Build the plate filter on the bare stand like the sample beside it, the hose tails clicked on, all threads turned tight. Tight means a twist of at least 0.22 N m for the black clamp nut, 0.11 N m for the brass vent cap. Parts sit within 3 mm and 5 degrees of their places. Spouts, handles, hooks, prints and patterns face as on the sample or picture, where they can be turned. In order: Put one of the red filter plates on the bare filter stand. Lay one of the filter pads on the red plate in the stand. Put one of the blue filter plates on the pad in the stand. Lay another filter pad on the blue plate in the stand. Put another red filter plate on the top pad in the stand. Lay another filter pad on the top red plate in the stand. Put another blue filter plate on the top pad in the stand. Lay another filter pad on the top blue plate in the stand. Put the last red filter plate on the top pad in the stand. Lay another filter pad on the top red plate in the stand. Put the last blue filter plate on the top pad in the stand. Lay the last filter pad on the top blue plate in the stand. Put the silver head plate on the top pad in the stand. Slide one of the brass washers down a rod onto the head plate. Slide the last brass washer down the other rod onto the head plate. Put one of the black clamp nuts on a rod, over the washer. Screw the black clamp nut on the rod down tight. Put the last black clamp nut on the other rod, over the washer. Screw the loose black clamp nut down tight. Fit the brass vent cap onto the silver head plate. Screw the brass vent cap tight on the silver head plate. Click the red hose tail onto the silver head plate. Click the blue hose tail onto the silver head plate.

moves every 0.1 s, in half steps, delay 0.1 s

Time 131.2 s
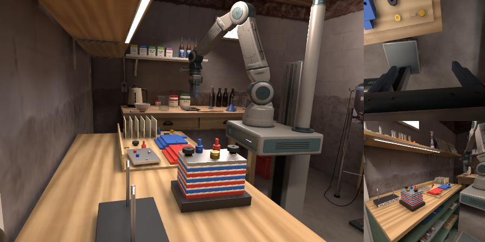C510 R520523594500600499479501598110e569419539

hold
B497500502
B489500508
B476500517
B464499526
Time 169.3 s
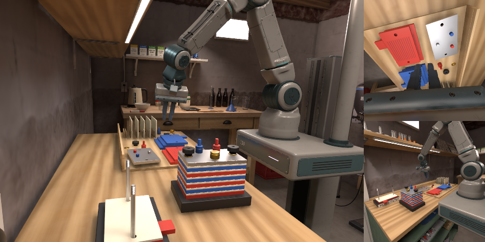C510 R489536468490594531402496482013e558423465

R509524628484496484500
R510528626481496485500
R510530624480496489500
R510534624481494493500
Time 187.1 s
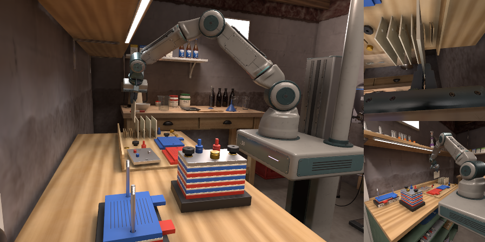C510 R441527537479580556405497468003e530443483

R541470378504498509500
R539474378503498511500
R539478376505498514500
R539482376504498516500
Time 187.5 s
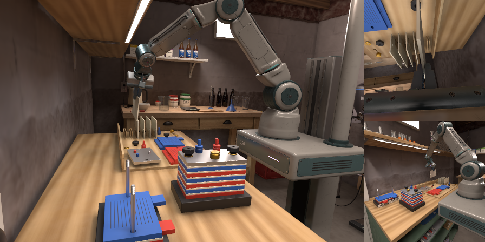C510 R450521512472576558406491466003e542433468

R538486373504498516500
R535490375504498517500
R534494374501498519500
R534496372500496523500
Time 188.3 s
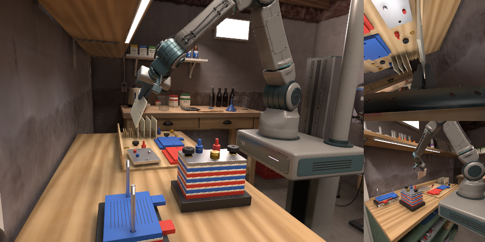C510 R464517460449562559414465462003e560426447

R528508371494496532500
R528510371492496533500
R526514370489496534500
R526516370487494536500
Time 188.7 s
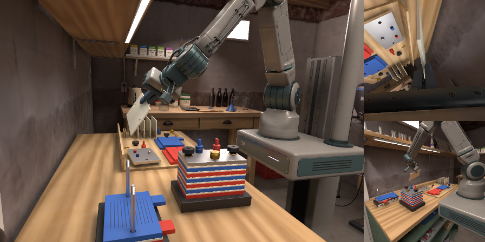C510 R471519430433551554427444462003e564430432

R526518370484494537500
R524520370482496539500
R524522372478496538500
R524526372476494539500
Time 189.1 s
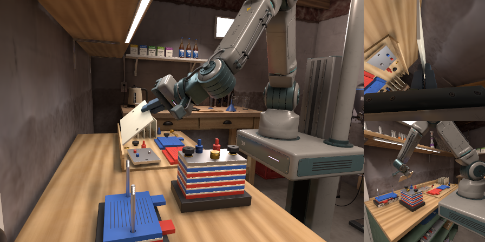C510 R476522407421538548443425466003e566436420

R523528374473494541500
R523532374471494540500
R522536380472494538500
R519540391472492536500
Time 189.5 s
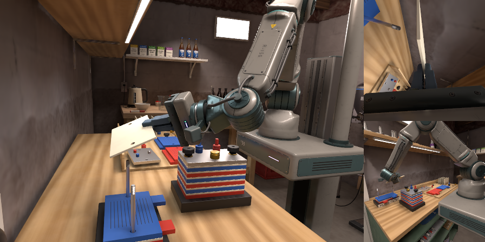C510 R481528380411522539468407480003e570450404

R515542415476494529500
R510542443483496518500
R505538470489496510500
R500532490
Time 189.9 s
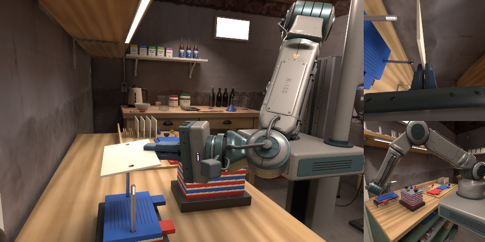C510 R484536362406509533489401495003e573466391

R500520498
R500508500
hold
R500500502
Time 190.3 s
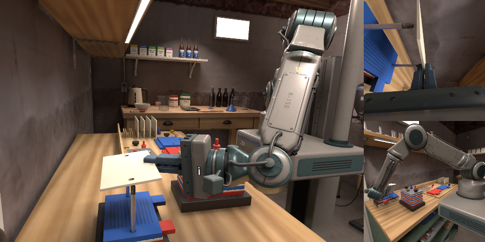C510 R484541361405508531490401497003e573470389

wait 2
R502502500
R504504501
R504508501
R501508502
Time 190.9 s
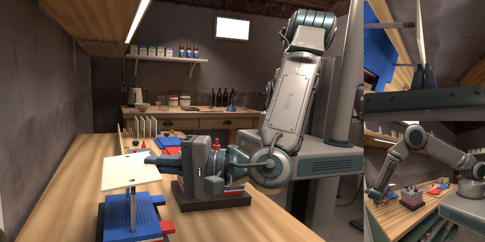C510 R485541361405508531490401497003e573470389

R500512502
R498516500
R498520500
R500520500
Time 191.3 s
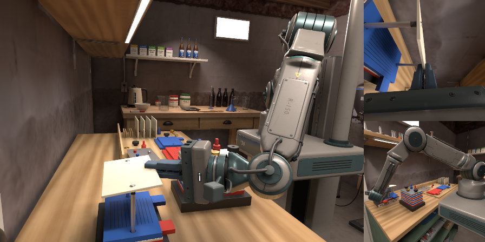C510 R485544361405508531490401497003e573472389

R500518502
R500514502
hold
hold
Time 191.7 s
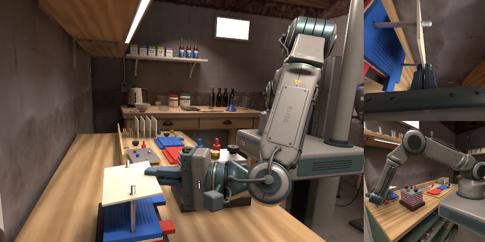C510 R485548361405508531490401497003e572474387

hold
R500512500
R500526500500502498500
R500544500501502494500
R498552500501500494500
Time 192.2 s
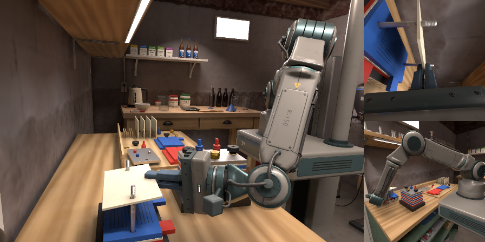C510 R485550361406509532490401497003e572476387

R498548501501500494500
R498536501
R500522502500500498500
R500516502
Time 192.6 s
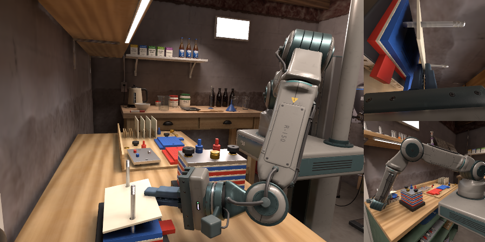C510 R485559361406512532486401496003e571482385

hold
hold
hold
R502498499500500500510
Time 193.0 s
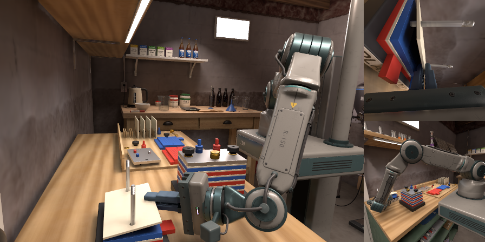C510 R485561361406512532486401496003e570484385

R507498498
R509498498
R509498498
R509498498
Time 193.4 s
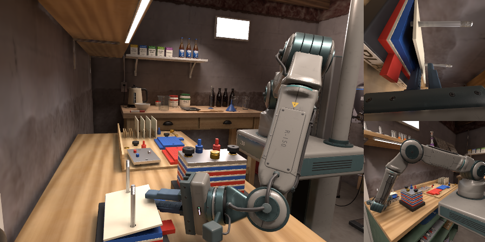C510 R486561361406512532486401496013e571483385

R514498495
R523496491
R532494489
R526488494501500494500
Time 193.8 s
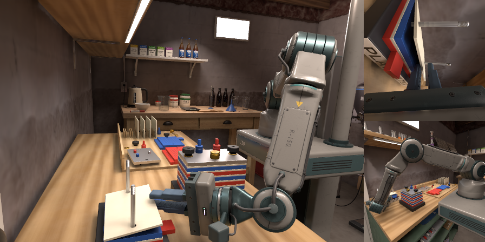C510 R489561360406512532486401496013e572483384

R513480505503500488500
R496464526508500477500
R485452544511502466500
R480440565514502454500
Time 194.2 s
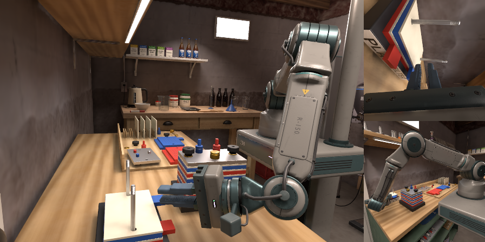C510 R492557360407519532478403493013e573475387

R479436585514500446500
R484440603514498444500
R490448613512498443500
R499460619510496443500
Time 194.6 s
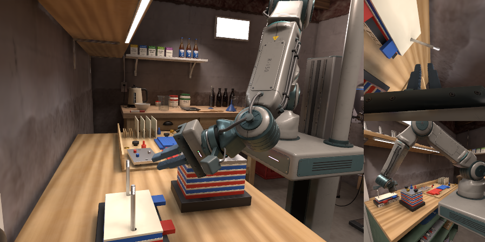C510 R488544377419547535445418484013e566450405

R504468625508496444500
R511480630507494448500
R515490631504494451500
R519498630500494452500
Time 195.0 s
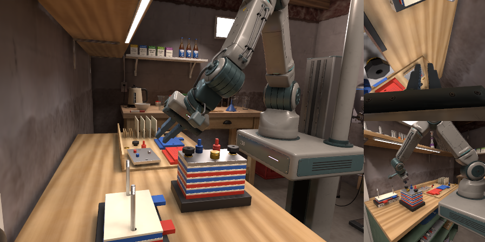C510 R489538402441572536419446477013e562433429

R521504629495496455500
R522512625492496459500
R523518621491496463500
R525522615488496466500
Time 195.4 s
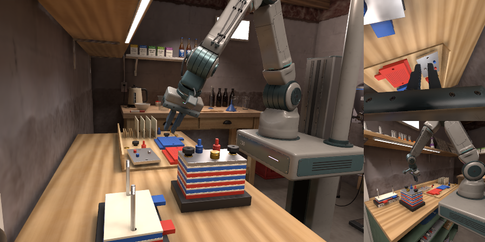C510 R493538429465588532407473475013e561425448

R526526612485496469500
R523530607484496473500
R522534602481496477500
R521540596478496480500
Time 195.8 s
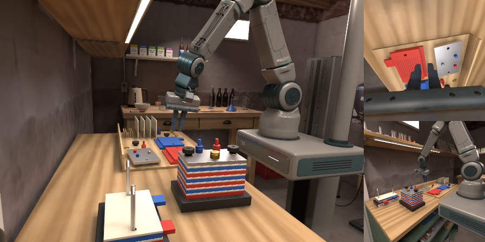C510 R498544452485596522404491474013e561422462

R520544592478496482500
R516552582479496486500
R512558569480498491500
R509552546487498495500
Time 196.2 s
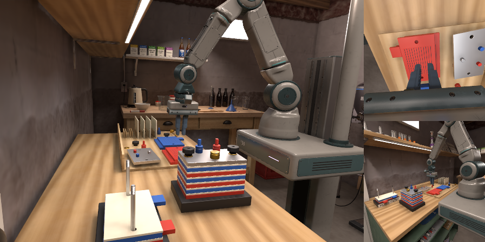C510 R502553470497600507404499473013e555424475

R505538522495498497500
R501520504498498500500
hold
hold
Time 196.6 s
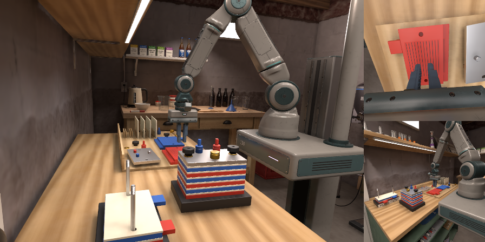C510 R503561476500600500404500471013e549428482

hold
R500504500500500500540
R502506500500500500540
R502508500500500500540
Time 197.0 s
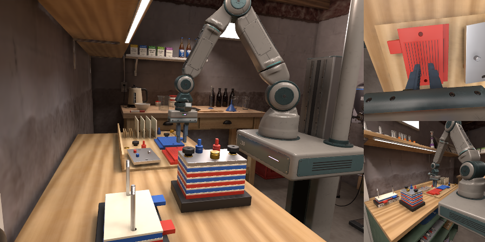C510 R503561476500600500404500471031e549428483

R502508500500500500540
R500510500500500500539
R500512502
R501524502
